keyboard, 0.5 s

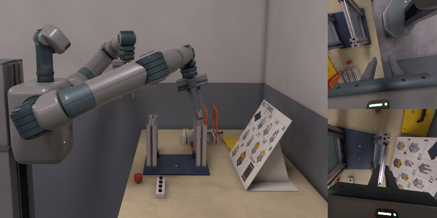R 152 354 1644, 26 96 -4, 97 -26 -2, 19. L -165 303 1823, 0 100 0, -100 0 2, 42. Base. Camera 580, 0 20 98, 100 0 0

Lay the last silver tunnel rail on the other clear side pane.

R> a1 f7 q1 x19
